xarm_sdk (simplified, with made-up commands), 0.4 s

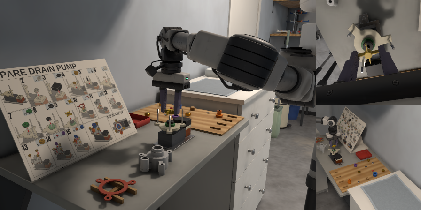R 614 17 121, 1 0 -100, 95 -31 0, 39. Base. Camera 419 858 363, 26 -93 -26, -96 -27 1
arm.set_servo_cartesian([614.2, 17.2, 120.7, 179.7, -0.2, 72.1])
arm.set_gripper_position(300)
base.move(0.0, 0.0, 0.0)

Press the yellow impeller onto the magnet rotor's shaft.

arm.set_servo_cartesian([614.8, 17.1, 116.6, 179.7, -0.3, 72.1])
arm.set_gripper_position(230)
